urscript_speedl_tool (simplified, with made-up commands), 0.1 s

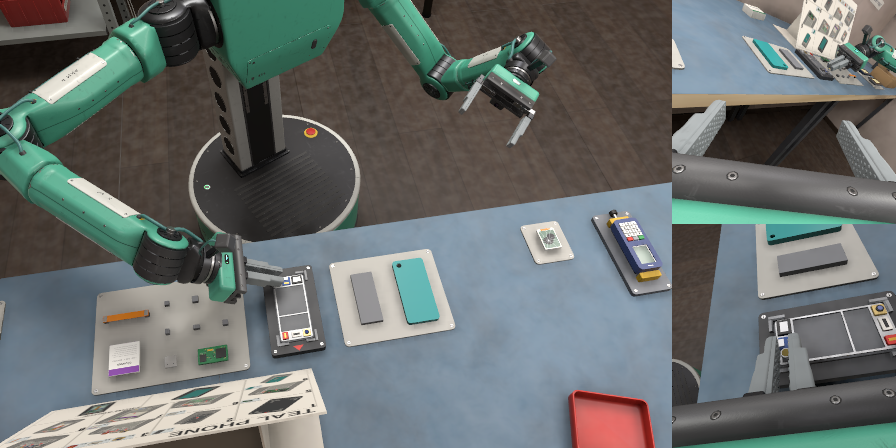R -94 890 499, 81 57 15, 18 0 -98, 9. L 327 841 830, -52 19 -83, -83 -34 45, 110. Base. Camera 1755, 1 82 57, 100 -2 0

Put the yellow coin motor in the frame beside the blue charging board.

right: speedl(in_tool([-0.003, -0.003, 0.005, 0.00, 0.00, 0.00]), a=5)
right: rq_move(242)
left: speedl(in_tool([0.000, 0.000, 0.000, 0.00, 0.00, 0.00]), a=5)
left: rq_move(0)
set_base([0.000, 0.000, 0.00])
